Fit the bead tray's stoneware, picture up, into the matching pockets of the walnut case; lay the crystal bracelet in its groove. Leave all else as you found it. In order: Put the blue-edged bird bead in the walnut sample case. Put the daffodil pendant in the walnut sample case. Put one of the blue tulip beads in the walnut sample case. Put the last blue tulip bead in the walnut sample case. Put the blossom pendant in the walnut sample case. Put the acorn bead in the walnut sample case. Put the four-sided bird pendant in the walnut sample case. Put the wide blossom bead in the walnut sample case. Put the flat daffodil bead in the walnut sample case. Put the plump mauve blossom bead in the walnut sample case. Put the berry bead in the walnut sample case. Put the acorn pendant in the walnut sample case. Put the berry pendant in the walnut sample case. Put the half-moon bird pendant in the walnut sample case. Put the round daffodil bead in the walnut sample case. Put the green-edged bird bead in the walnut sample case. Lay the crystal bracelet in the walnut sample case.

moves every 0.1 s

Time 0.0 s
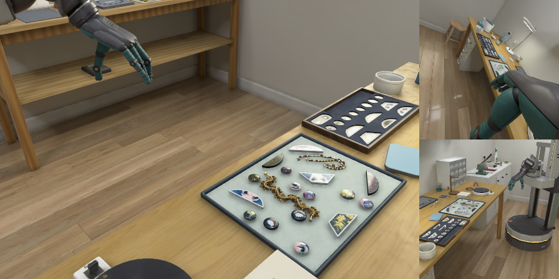C532 R451577439500600500600500498093t515490622i521603619m504605623r487605619l472601598e406530418

R501500499
Rm500499500
Ri498500500m500485501r500493502l500498501
Ri496500500m500461494r500464501l501481507
Ri495500500m501442477r501442485l504457503
Rm502448466r503438464l509439482
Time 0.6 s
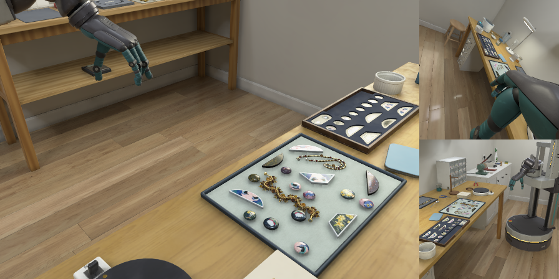C532 R451577439500600500600500498081t515490622i518603619m504568618r487572621l473583605e406530418

Rm502469470r504460461l509451468
Ri499500500r503483471l507473470
Rm501497493r501497489l503492483
Rr500499495
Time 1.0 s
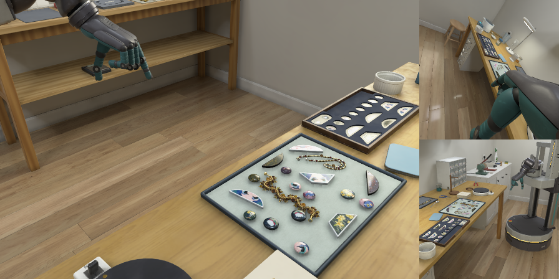C532 R451577439500600500600500498065t515490622i516603619m506537588r491532581l481533574e406530418

Rr500499497
Rl501500499
Rl501500499e500499500
Re500499501
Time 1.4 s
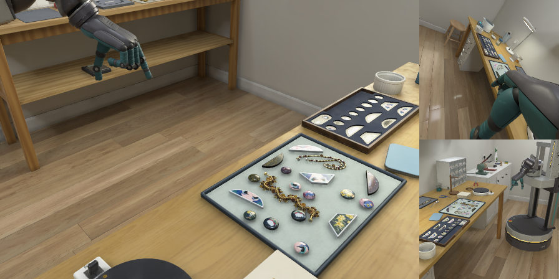C532 R451577439500600500600500498065t515490622i516603619m506537587r491532579l482532571e406530418

R501501499e500499500
Re500500500
Re499498500
Re500498500
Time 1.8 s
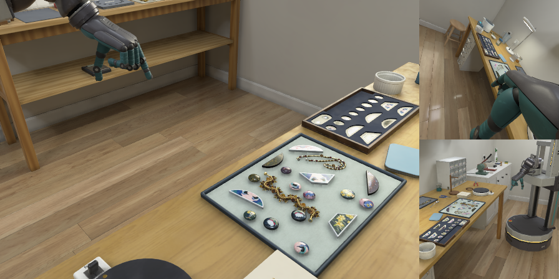C532 R451577439500600499600500498065t515490622i516603619m506537587r491531579l482532571e406530418

Re499497500
Re500498500
Re500497500
Re499497500
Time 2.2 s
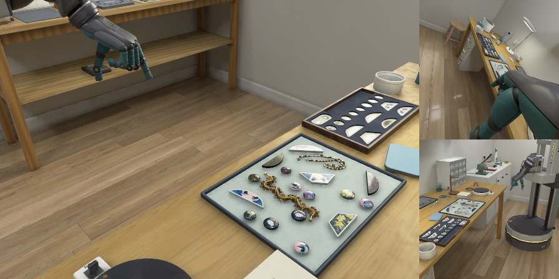C532 R451577439500600499600500498065t515490622i516603619m506537587r491531579l482532571e406528417

Re500497500
Re499497500
Re500497500
Re500497500
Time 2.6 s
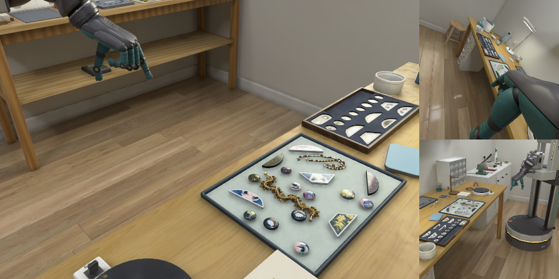C532 R451577439500600499600500498065t515490622i516603619m506537587r491531579l482532571e406527417

Re500497500
Re500497501
Re500497501
Re500497501
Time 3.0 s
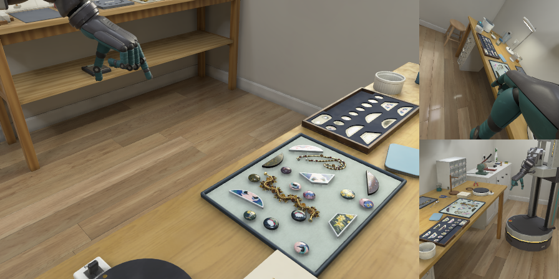C532 R451577439500600499600500498065t515490622i516603619m506537587r491531579l482532571e406526417

Re500497501
Re500497501
R501499499e500496501
hold
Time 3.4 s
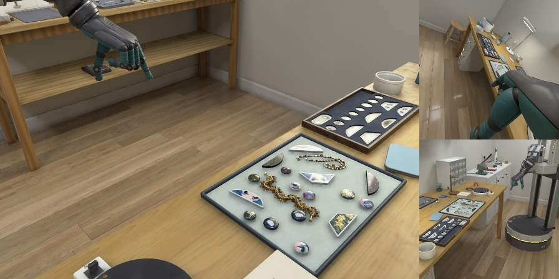C532 R451577439500600499600500498065t515490622i516603619m506537587r491531579l482532571e406524418

Re501498501
hold
R501498499
Re500499501
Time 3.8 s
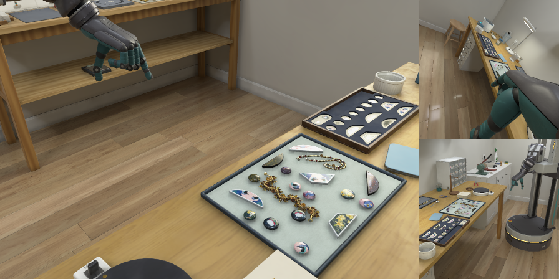C532 R451577439500600499600500498065t515490622i516603619m506537587r491531579l482532571e406524418

hold
hold
hold
hold
B500501500
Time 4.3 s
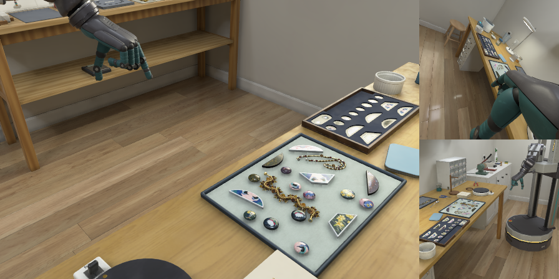C532 R451577439500600499600500498065t515490622i516603619m506537587r491531579l482532571e406524418

B501504498
B502509496
B502513493
B503518491
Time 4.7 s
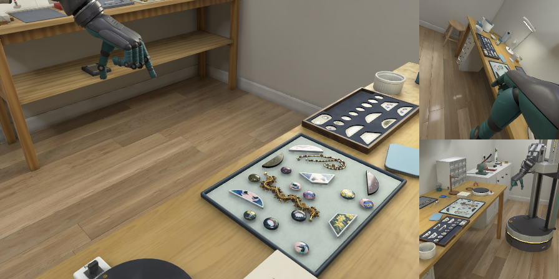C532 R454577441500600499600500497065t515490622i516603619m506537587r491531579l482532571e408524420

B504523489
B505527487
B506531485
B507536483
